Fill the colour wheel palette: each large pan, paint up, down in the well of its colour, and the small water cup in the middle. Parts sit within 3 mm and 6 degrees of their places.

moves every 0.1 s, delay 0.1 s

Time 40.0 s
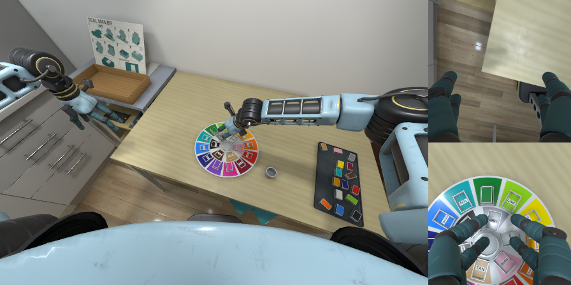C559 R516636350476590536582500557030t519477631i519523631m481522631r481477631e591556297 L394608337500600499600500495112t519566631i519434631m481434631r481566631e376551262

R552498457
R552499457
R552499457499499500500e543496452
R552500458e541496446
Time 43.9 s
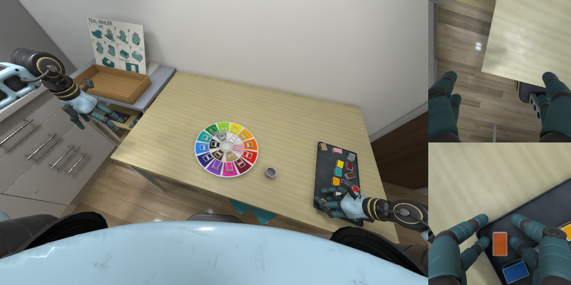C559 R605649278474590534580500561030t519477631i519523631m481522631r481477631e615556196 L394608337500600500600500495112t519566631i519434631m481434631r481566631e376551263

hold
hold
hold
Rt500506500i500495500m500495500r500505500
hold
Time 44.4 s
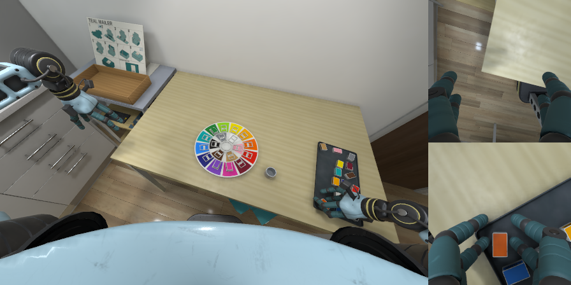C558 R605650278474590534579500561029t519477631i519523631m481522631r481477631e615556197 L394608337500600500600500495112t519566631i519434631m481434631r481566631e376551263

Ri500495500r500505500
Rt500506498i500490497m500491497r500509497
Rt500501500i500498500m500498500r500502500
Rt500499500
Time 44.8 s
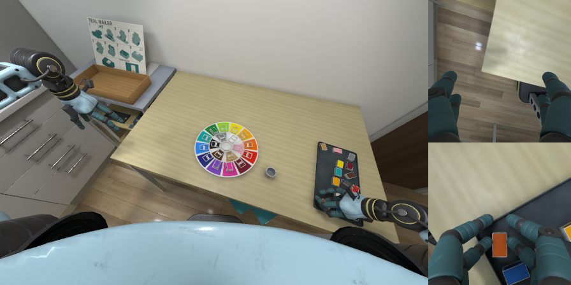C558 R605650278474590534580500561013t519485630i519514630m481518631r481482631e615556197 L394608337500600500600500495112t519566631i519434631m481434631r481566631e376551263

R500498499i500503501
R500492499r500502500
R499484500499499500500m500498500r500503500e495498492
R494473505500497500500
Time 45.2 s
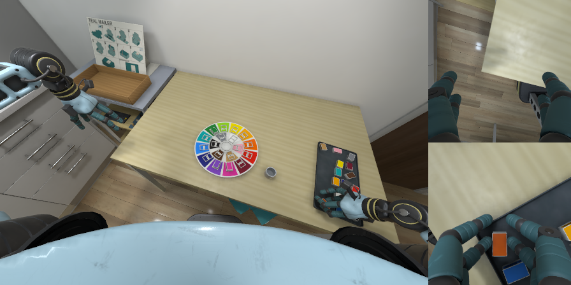C559 R605649278474590534580500561017t519483631i519517631m481518631r481482632e615556196 L394608337500600500600500495112t519566631i519434631m481434631r481566631e376551263

R486466512500493500500r500503499
R473467524500489500500m500497499r500503499
R462474535500486500500e520503531
R455483542500483500500m500496499r500503499e527508547
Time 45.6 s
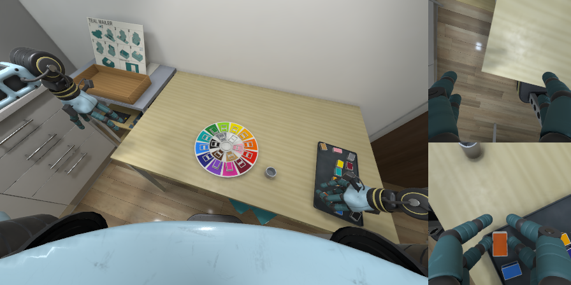C558 R600638283472591531574500567018t519483631i519517631m481518632r481482632e615554196 L394608337500600500600500495112t519566631i519434631m481434631r481566631e376551263

R452489545500482500500
R451493545500481500500m500496499
R451496545501481501500
R451497544501480501500r500504498
